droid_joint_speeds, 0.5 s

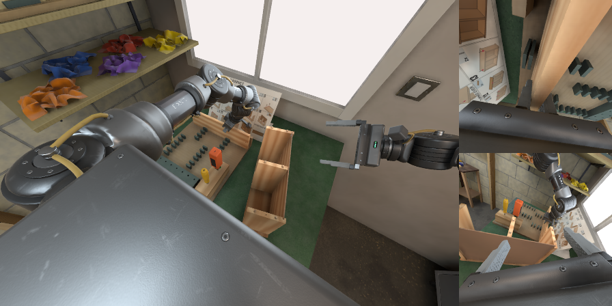R joints 73 39 -71 99 -45 27 26, 527 -48 385, -10 91 -40, 78 32 53, 110. L joints 81 16 -131 47 -68 2 40, 618 404 100, -1 43 -90, -100 -3 0, 15. Torso joints 876. Base. Head 34 55. Camera 110 40 761, 47 32 -82, 56 -83 0

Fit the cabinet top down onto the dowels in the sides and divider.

[-0.02, 0.01, 0.00, 0.02, 0.03, -0.02, -0.03, 0.00, 0.09, 0.06, 0.04, 0.15, -0.07, -0.04, 0.04, 1.00, 0.000, 0.000, 0.000, 0.000, 0.00, 0.00]
